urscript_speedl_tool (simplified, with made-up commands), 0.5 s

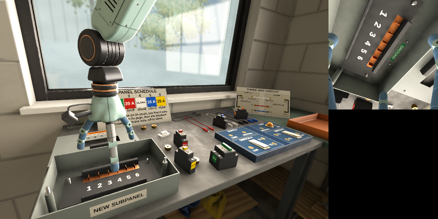R -139 230 363, 0 100 2, -45 -2 89, 142, tips 0 -83 146, 71 42 147, -71 42 146. Base. Camera 330, 1 30 95, 100 -5 0

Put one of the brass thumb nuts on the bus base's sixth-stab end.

speedl(in_tool([-0.099, 0.029, 0.004, 0.01, 0.01, -0.29]), a=5)
rq_move(34)
set_thumb([0.000, 0.026, 0.000])
set_index([-0.020, -0.012, 0.000])
set_middle([0.022, -0.014, 0.000])
set_base([0.000, 0.000, 0.000])
